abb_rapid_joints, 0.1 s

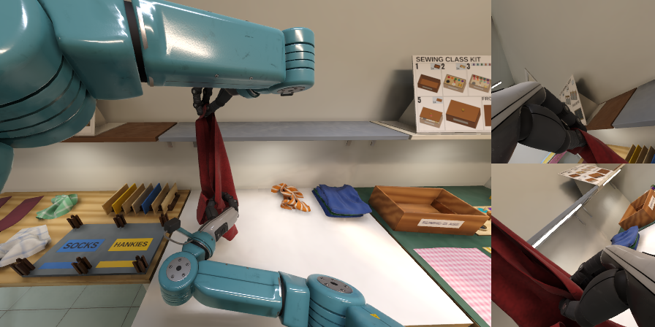R joints 60 -12 -80 82 137 106 -11, 558 80 1050, 96 29 -1, 29 -96 0, 5, tips 16 39 122, 21 57 124, 4 60 124. L joints 142 -8 -114 64 68 -115 100, 572 97 1301, 36 53 -77, -43 -63 -64, 0, tips 16 -41 125, 22 -53 126, 4 -46 125. Torso joints 283. Base. Head 0 28. Camera 169 0 1367, 89 0 -46, 0 -100 0
T_ROB_R: MoveAbsJ [59.9,-11.7,-79.7,82.1,136.7,106.4,-10.9], vmax, fine, tool0;
T_ROB_R: g_MoveTo 4.7;
T_ROB_R: Set_thumb [15.8,38.6,122.1];
T_ROB_R: Set_index [21.0,56.8,123.7];
T_ROB_R: Set_middle [4.5,59.7,124.2];
T_ROB_L: MoveAbsJ [142.0,-8.3,-114.5,64.1,67.7,-115.3,99.8], vmax, fine, tool0;
T_ROB_L: g_MoveTo 0.0;
T_ROB_L: Set_thumb [16.1,-41.4,125.1];
T_ROB_L: Set_index [21.8,-52.7,126.2];
T_ROB_L: Set_middle [3.6,-45.8,124.7];
Set_torso [282.7];
Set_base [0.0,0.0,0.0];
Set_head [0.0,27.5];

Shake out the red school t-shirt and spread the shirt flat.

T_ROB_R: MoveAbsJ [59.8,-11.5,-80.0,82.9,136.6,107.1,-11.1], vmax, fine, tool0;
T_ROB_R: g_MoveTo 0.0;
T_ROB_R: Set_thumb [18.6,60.2,111.9];
T_ROB_R: Set_index [19.9,42.6,117.0];
T_ROB_R: Set_middle [4.5,51.4,120.7];
T_ROB_L: Set_thumb [18.5,-74.3,108.8];
T_ROB_L: Set_index [18.8,-30.0,115.2];
T_ROB_L: Set_middle [4.7,-35.8,119.1];
